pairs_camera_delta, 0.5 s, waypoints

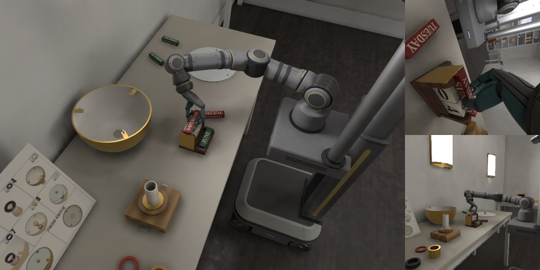R -36 -54 1143, -21 90 39, 94 30 -17, 17, tips 13 25 104, 18 54 105, 3 55 105. Base. Camera 1759, 5 -61 -79

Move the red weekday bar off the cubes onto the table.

position x=+1 y=-9 z=-13 rotation rx=+0.0 ry=+0.3 rz=+0.4 grip=-15 thumb thumb_x=+2 thumb_y=+14 thumb_z=-4 index index_x=+0 index_y=-8 index_z=-2 middle middle_x=+0 middle_y=-5 middle_z=-1 | base forward=+0 left=+0 turn_left=+0.0
